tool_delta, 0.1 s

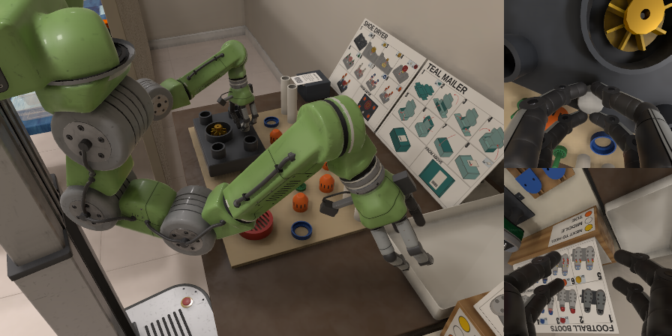R 225 500 392, 56 82 -11, 18 0 98, 60, tips 18 -38 147, 18 38 147, -18 38 147, -18 -38 147. L -69 745 1120, 7 100 -5, -63 8 77, 3, tips 20 10 146, 18 -9 145, -18 -8 145, -18 10 145. Base. Camera 839, -4 65 76, 100 6 0

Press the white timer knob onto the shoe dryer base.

R500500500500500500501t500500500i500500500m500500500r500500500 L500501508500500500497t498471481i500540470m500539470r500460471
